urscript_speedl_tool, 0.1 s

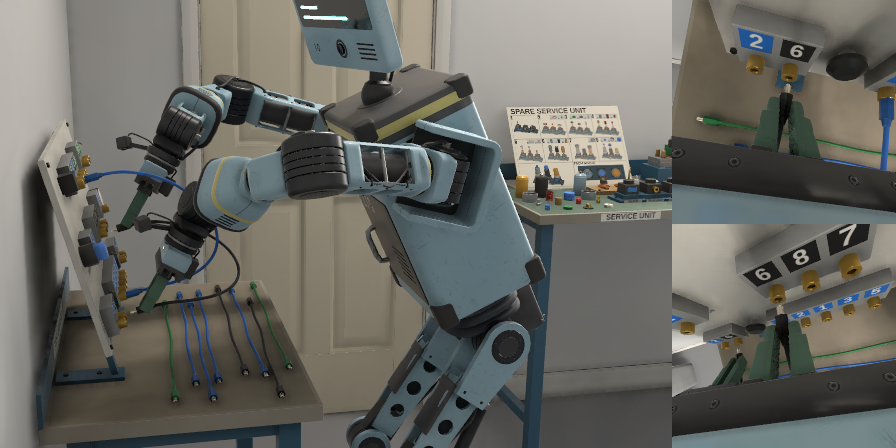R -402 411 1734, -46 85 -28, -15 24 96, 12. L -339 530 1583, -49 86 -11, -21 0 98, 12. Base. Camera 674, 0 23 97, 100 -1 0

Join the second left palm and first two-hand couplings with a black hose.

speedl(in_tool([0.036, 0.000, 0.030, 0.00, 0.00, 0.00]), a=5) # right
rq_move(255) # right
speedl(in_tool([0.040, -0.003, 0.033, 0.00, 0.00, 0.00]), a=5) # left
rq_move(255) # left
set_base([0.000, 0.000, 0.00])
